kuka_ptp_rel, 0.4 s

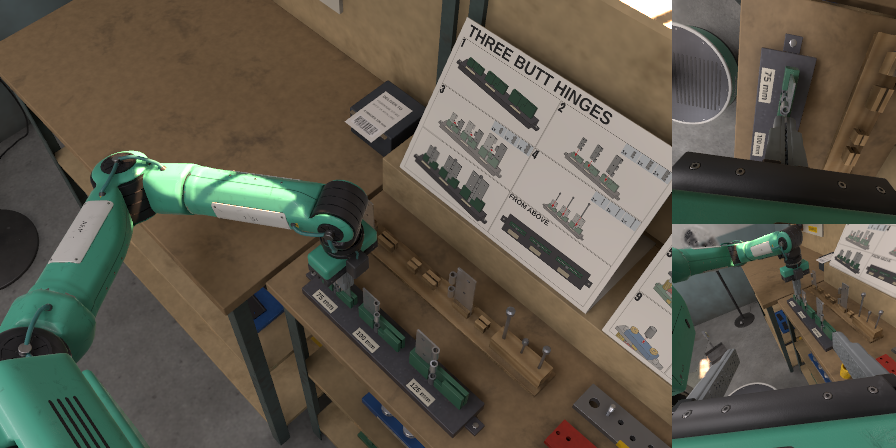R joints 14 46 25 137 -64 86 -17, 374 -251 315, 22 90 -38, 96 -26 -5, 110. L joints 67 45 -67 109 -104 101 152, 553 216 89, 0 0 -100, 100 5 0, 1. Torso joints 635. Base. Camera 174 -311 1227, 32 46 -83, 77 -64 -5

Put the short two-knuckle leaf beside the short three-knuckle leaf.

L: PTP_REL {A1 -0.28, A2 1.18, A3 0.24, A4 0.16, A5 0.10, A6 -0.29, A7 -0.98}
L: GRIP(0.0)
